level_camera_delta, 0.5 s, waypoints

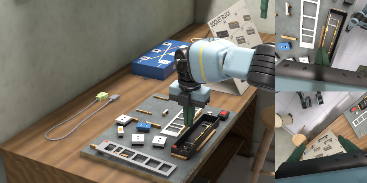R 473 409 1512, 0 100 0, -85 0 -52, 110. L 150 656 1185, 3 100 6, 86 1 -51, 0. Base. Camera 733, 0 42 91, 100 0 0

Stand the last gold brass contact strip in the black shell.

R500500500 L513519493499500501500 B500500500
